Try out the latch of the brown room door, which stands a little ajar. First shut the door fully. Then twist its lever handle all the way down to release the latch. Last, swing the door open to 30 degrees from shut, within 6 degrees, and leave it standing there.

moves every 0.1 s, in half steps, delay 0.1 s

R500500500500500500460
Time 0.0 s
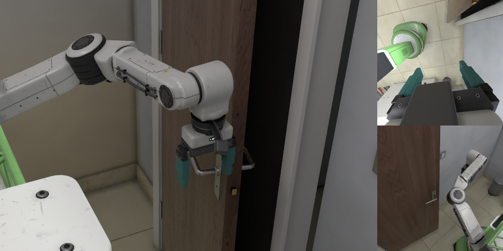C535 R517716507500600500590500544094e453676562

R498510518501502494460
R494526544502504482460
R492540568500506474500
R489548575499510470460
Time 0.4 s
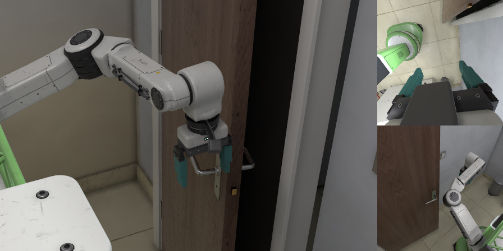C535 R516722516511599501590489542083e448676574

R489552581501510468467
R488552585501510466500
R488552587501510466500
R486554589501510464500
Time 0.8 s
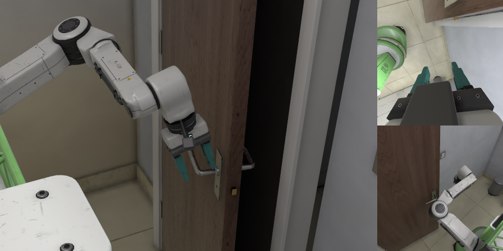C535 R514733534536593499588467535050e435682598

R486554589501510464500e421562597
R488554587499512464500
R488552587499512464500
R486550589501510464500
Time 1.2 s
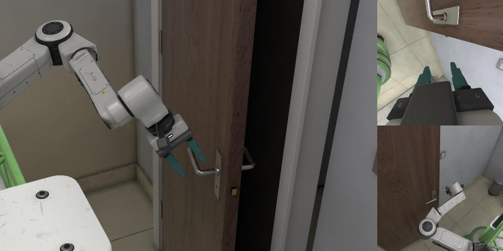C535 R511743550557582496580447529050e422692614

R486550587501510464500
R488550587501510464500
R486548583501510464500
R485546581501510466500
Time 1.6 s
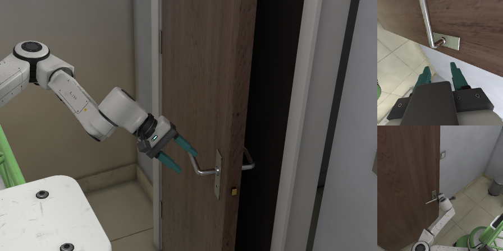C535 R508755571578562490563425522050e394721629

R485542575501508468500
R488538569501508472500e411618482
R492526547502506480500e438594478
R496510522501502490500
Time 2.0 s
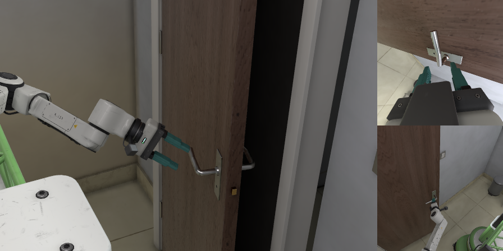C535 R505763585587547486549415519050e378739628

hold
hold
R506502503
R527514513e519522490
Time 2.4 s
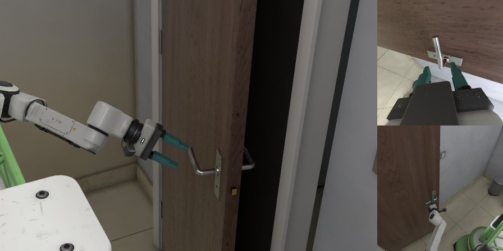C535 R506763586588545486547413519050e375745626

R550528525e536530485
R563538532e547518486
R565538534500500500460e549506490
R548528521500500500460e539504492
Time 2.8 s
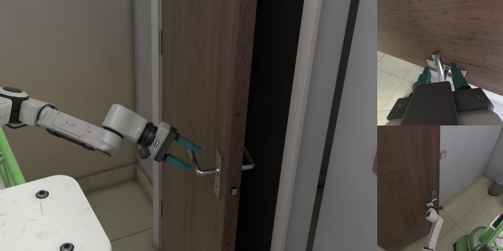C535 R516770591588545486547414518050e381748624

R528516507500500500460e525504494
R510504499e510504497
R504500498500500500460e504502498
R500498500500500500464
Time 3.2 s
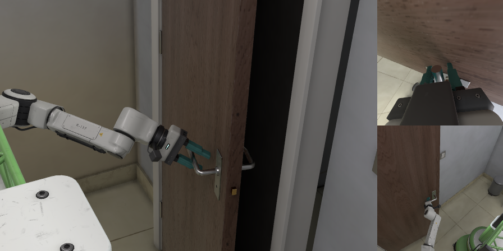C535 R522773593588545486547414519031e387749623

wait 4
R500498500
hold
hold
R500496500
hold
hold
R529496509500494500500
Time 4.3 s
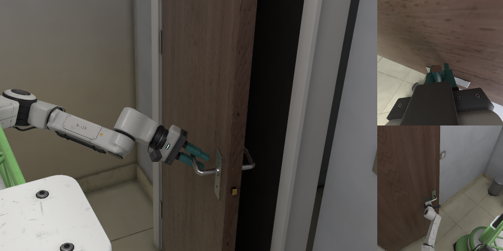C535 R522773593588545486547414519020e387749623

R561496518500488500500
R590496526500484500500e581504473
R598496531502482500500e591498468
R591496532502484500500e583494467
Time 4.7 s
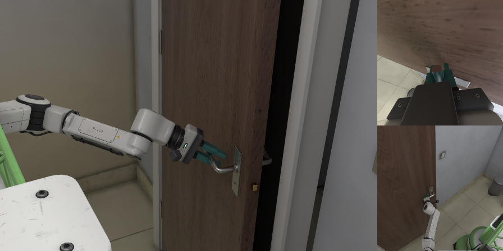C535 R536773597589545494545414523020e398751619

R576496529502486500500e571492470
R549496519502490500500e546490480
R527496511502494500500
R516496505
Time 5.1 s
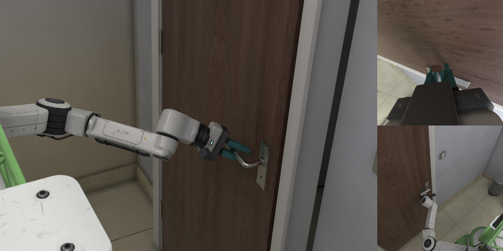C535 R551773603589545502542414527020e414749612

R519496508502496500500
R521496510
R521496510500496500500
R517496508
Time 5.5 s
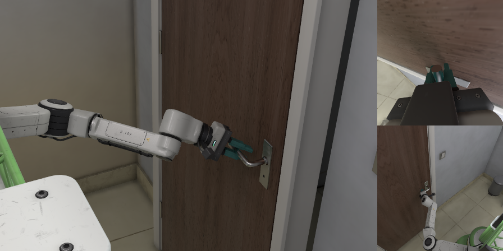C535 R554773604589545505542414528020e417749610

R514496503500498500500
R500500500500500500500
hold
R500500500
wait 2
R502508498488500495500
R503516494475500488500
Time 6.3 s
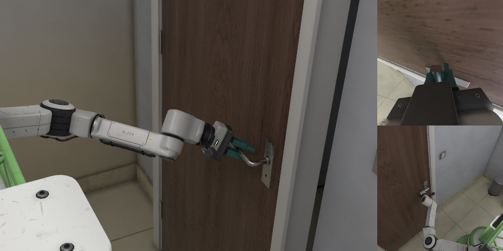C535 R554773604589544505541414528020e417749610

R503522492465500483500
R505526490461500482500
R505526486459500482500e493556465
R507526485457500482500e496558459
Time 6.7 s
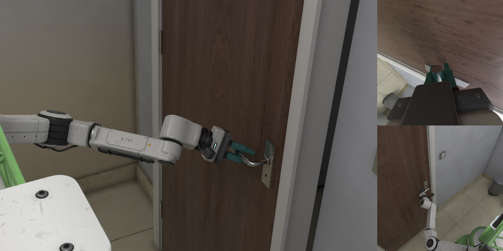C535 R555776603594533495532418547020e414760605

R508526483457500482500e498554458
R508526481459498482500
R510526479457498482500
R510524477459498484500
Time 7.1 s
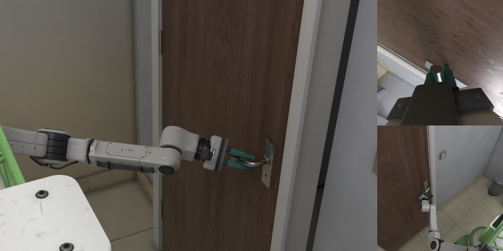C535 R556780600598518488522429567020e414768598

R510522477463498487500
R510520479467500489500
R508518481473500491500
R508518481480500494500
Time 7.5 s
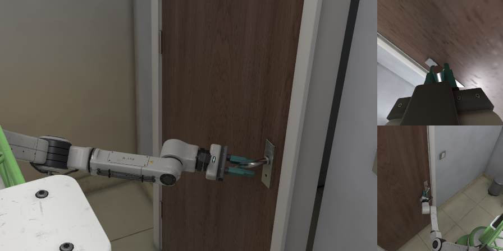C535 R557781598599505485515443581021e415770596

hold
hold
R486516481503504508500
R460510478519508514500
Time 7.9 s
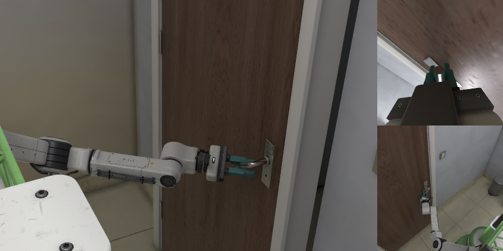C535 R557781598599504485514445582022e414770597

R436502476529510515500
R422498475529512515500
R410494474529514515500
R404494473529516515500e418470557
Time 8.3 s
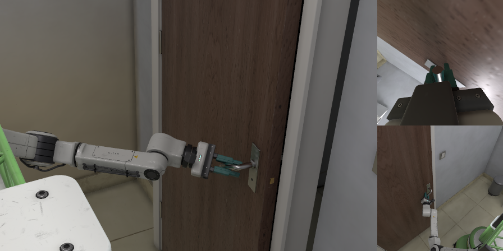C535 R542780594596518479528429565021e397769607

R402492477529516513500e418456557
R402492479527516511500
R401492483527516511500
R401492485527516509500
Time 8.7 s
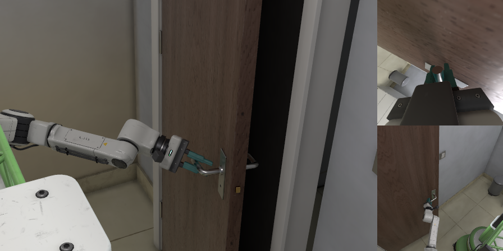C535 R519777591591532473541419541020e379756620

R401492489524516506500
R400494491518516504500
R400496493512516503500
R400498495508514503500
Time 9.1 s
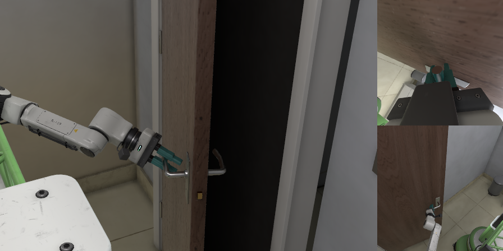C535 R500774589586539468547414522020e366745626

R408500498506512503500
R418500500504512502500
R432500502504510500500
R445500503504506500500
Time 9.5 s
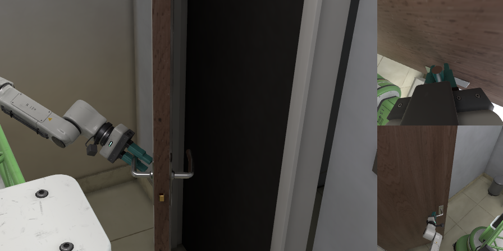C535 R478773589581543460550414509020e349722630

R464500503504504500500
R478498502504502500500
R490498501504500500500
hold
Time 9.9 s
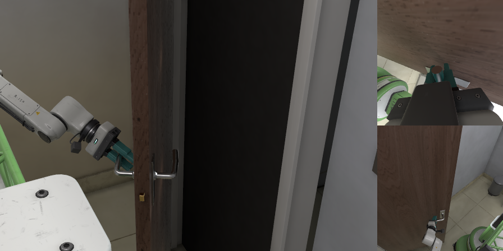C535 R471773590580544458550414504020e346715629

hold
R500498500502498500510
hold
hold
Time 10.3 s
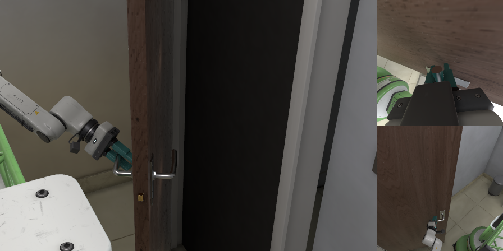C535 R471773590580544459550414504020e346716629

hold
hold
hold
R498498502502500500520
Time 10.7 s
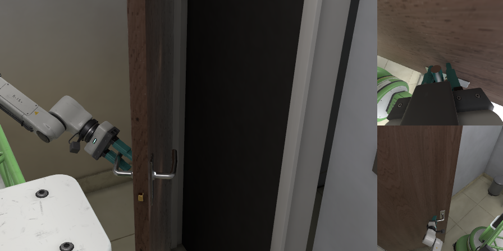C535 R471773590580545459550414504030e345716629

R481490510
R460478520500500500500
R437464532
R424458537e460378472
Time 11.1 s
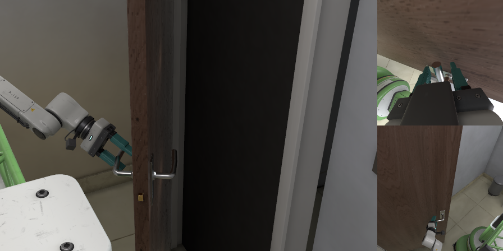C535 R465769593580545460550414503050e340703627

R428460536e463392468
R443468527e477416470
R470482515
hold
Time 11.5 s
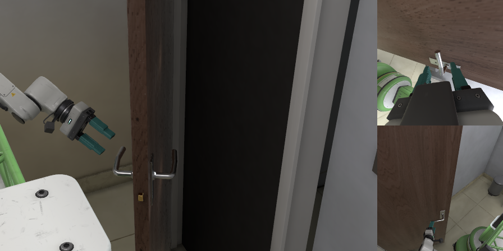C535 R451762600580545460550414503050e334685621

R500500500
hold
hold
hold
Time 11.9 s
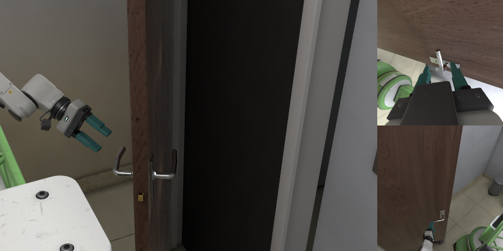C535 R451762600580545460550414503050e334685621

hold
R502500500
hold
hold
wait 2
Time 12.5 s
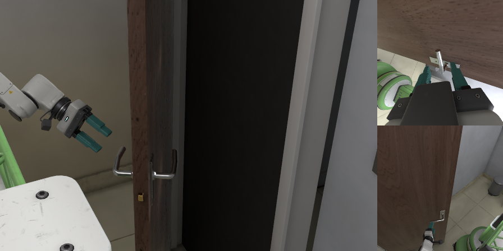C535 R451762600580545460550414503050e335685621

hold
hold
hold
hold
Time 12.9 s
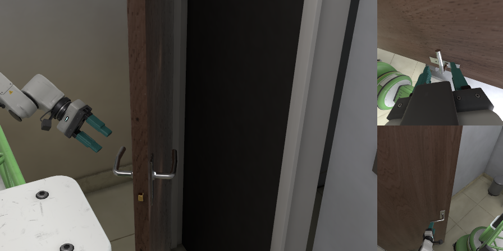C535 R451762600580545460550414503050e335686621

hold
hold
hold
hold
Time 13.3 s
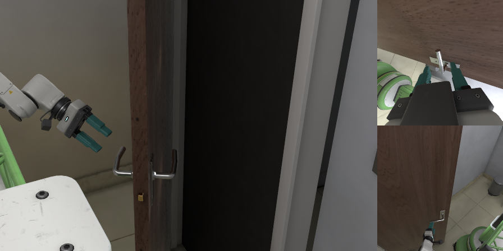C535 R451762600580545460550414503050e335686621

done
